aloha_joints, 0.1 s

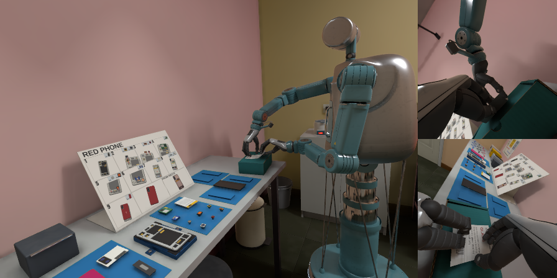R joints 86 18 -105 79 77 -42 18, 523 -11 80, -11 -8 -99, 63 76 -13, 33, tips 16 22 124, 21 70 125, 4 70 124. L joints 12 9 -60 99 -74 -61 79, 458 4 88, 77 4 -64, -64 6 -76, 0, tips 15 -42 124, 22 -55 125, 4 -53 125. Torso joints 339. Base. Camera 164 1201 433, 46 -87 -19, -89 -45 -9
[0.212, 0.149, -1.056, 1.733, -1.293, -1.070, 1.374, 0.00, 0.015, -0.042, 0.124, 0.022, -0.055, 0.125, 0.004, -0.053, 0.125, 1.506, 0.309, -1.833, 1.374, 1.344, -0.728, 0.309, 0.35, 0.016, 0.022, 0.124, 0.021, 0.070, 0.125, 0.004, 0.070, 0.124, 0.339, 0.000, 0.000, 0.000]

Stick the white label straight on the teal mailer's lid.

[0.213, 0.149, -1.055, 1.733, -1.291, -1.069, 1.371, 0.01, 0.015, -0.039, 0.124, 0.022, -0.057, 0.125, 0.004, -0.056, 0.125, 1.500, 0.306, -1.836, 1.364, 1.353, -0.731, 0.298, 0.39, 0.015, 0.022, 0.124, 0.021, 0.074, 0.126, 0.004, 0.074, 0.126, 0.339, 0.000, 0.000, 0.000]
